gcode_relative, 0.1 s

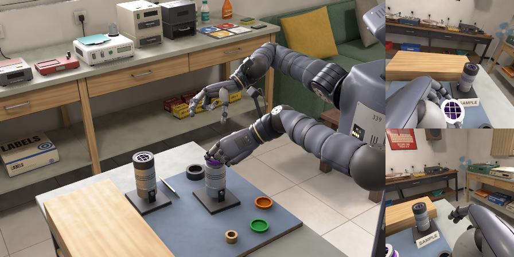R 484 -295 215, 52 45 -73, 77 -62 18, 86, tips 15 -3 125, 23 97 126, 6 97 125, -10 40 66, -21 39 59. L 535 -141 177, 20 -69 -70, -96 -29 0, 29, tips 15 -16 124, 15 -75 125, 6 -45 62, -10 -43 56, -22 -42 51. Camera 987 809 814, -33 -82 -47, -92 40 -5

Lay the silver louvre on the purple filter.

T1 G91 G1 X0.0 Y0.0 Z0.0 A0.0 B0.0 C0.0 S85.7
T2 G91 G1 X0.0 Y0.4 Z-1.0 A1.9 B0.2 C0.5 S13.3
